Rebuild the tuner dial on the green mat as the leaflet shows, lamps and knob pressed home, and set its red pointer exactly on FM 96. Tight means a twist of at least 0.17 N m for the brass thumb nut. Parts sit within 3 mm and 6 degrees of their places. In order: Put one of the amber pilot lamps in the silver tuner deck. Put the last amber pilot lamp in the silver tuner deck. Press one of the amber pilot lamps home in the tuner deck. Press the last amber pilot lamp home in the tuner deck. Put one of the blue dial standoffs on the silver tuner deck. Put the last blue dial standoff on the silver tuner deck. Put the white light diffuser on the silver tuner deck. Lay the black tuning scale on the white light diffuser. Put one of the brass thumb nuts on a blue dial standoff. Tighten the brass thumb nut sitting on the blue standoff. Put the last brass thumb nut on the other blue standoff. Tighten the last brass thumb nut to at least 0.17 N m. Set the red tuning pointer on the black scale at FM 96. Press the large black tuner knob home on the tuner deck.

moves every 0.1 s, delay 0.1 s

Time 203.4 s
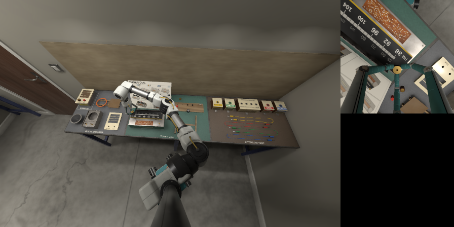C562 R411745380500600500406500465024t500482699i516510699m484508699e497678355 E465562

R500499498500420500500i501500500
R500499499500419500500
R500498499500419501500
R500499498500419500500m499501500
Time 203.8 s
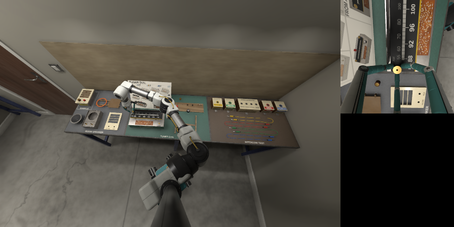C562 R411745380500600500467500406025t500481699i516510699m483509699e497676356 E465562

R500499498500419500500t500499500i501501500
R500499498500418500500t500498500m499501500
R500498499500418500500i502501500
R500498498500419500500
